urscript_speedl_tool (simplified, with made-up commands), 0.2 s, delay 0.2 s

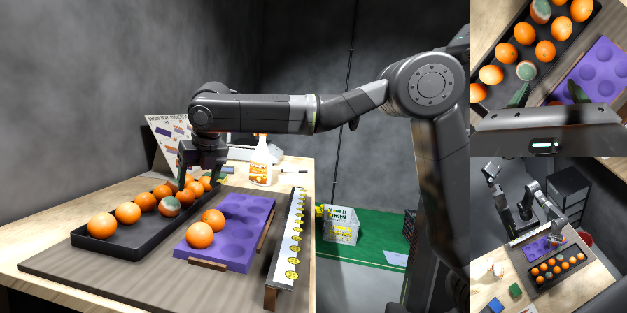R -88 200 628, -18 93 33, 88 0 47, 76. Base. Camera 319, 1 19 98, 100 -5 0

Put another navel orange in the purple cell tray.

speedl(in_tool([0.080, -0.008, 0.077, 0.00, 0.00, 0.00]), a=5)
rq_move(80)
set_base([0.000, 0.000, 0.00])
